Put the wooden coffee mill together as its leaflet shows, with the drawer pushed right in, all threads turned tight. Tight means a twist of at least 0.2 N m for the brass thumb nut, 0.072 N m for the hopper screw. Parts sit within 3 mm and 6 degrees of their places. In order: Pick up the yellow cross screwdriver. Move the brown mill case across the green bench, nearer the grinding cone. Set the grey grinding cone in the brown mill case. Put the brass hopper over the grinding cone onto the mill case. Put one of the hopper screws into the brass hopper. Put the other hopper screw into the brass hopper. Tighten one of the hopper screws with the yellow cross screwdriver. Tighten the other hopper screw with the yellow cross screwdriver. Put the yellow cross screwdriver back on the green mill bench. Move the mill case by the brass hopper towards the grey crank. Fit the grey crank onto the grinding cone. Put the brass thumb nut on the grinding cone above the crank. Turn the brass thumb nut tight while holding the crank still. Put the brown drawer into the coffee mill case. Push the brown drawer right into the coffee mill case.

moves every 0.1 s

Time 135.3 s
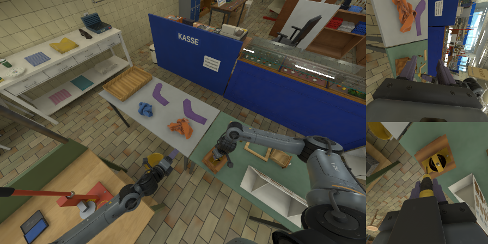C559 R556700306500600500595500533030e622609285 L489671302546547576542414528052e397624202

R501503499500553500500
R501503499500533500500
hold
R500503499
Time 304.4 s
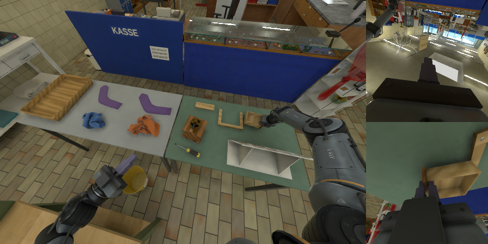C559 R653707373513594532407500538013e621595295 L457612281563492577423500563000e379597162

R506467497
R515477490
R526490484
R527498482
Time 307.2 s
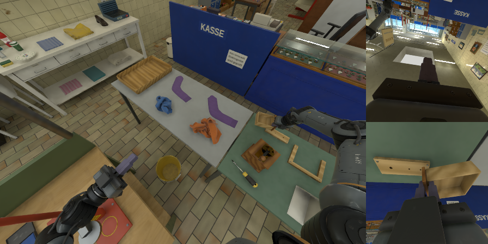C558 R667697364513594531407500538013e635586284 L457612281563492577423500564000e380597163

B515507525
hold
hold
hold
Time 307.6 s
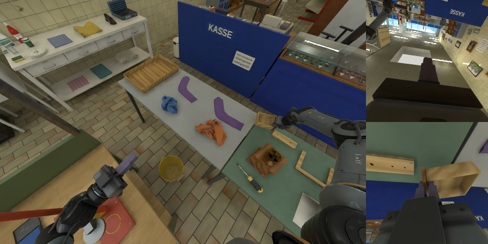C559 R668697364513594531407501538013e632586287 L457612281563491577423500564000e379597162

hold
R498500501
hold
hold
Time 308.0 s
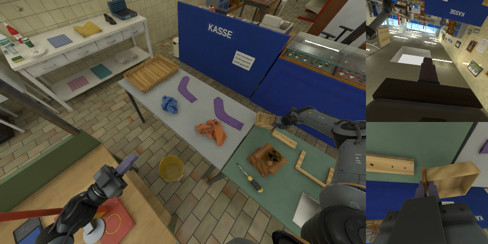C559 R668697364513594531407500538013e632586287 L457612281563491577423500564000e379597162

R493495505504493502500
R484491509508488505500
R473486513511495510500
R464483515511507514500
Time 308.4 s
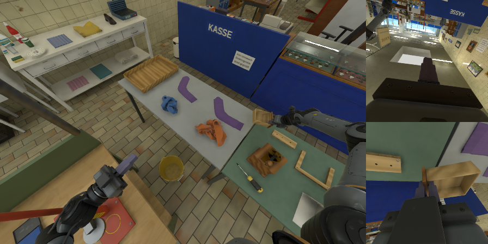C559 R659692368500590543406486530013e636583283 L457612281563491577423500564000e379597162

R468487512507519515500
R477493506503527515500
R484497502500530514500
R487499501499530514500
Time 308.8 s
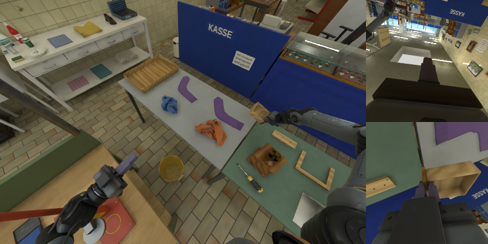C559 R649690371500588547431466564013e639580280 L457612281563491577423500564000e379597162

R489499501498531513500
R490500500497531513500
R491500500497531512500
R492501499497531512500
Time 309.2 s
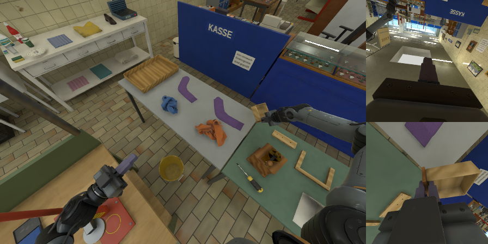C559 R645690371504590543470460587013e638580281 L457612281563491577423500564000e379597162

R492501498497531512500
R493501498497532512500
R493501498497532512500
R492501498496531511500
